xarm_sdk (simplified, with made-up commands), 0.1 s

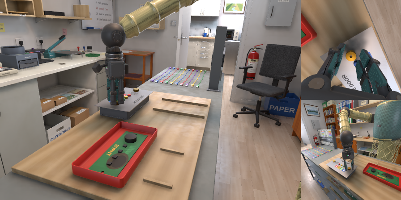R 806 154 95, 0 0 -100, 88 -48 0, 37. Camera 235 671 367, 57 -74 -34, -78 -62 3
arm.set_servo_cartesian([806.1, 153.6, 95.1, 179.8, 0.2, 61.5])
arm.set_gripper_position(284)

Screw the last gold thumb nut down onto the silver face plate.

arm.set_servo_cartesian([806.6, 153.5, 95.0, 179.8, 0.1, 87.5])
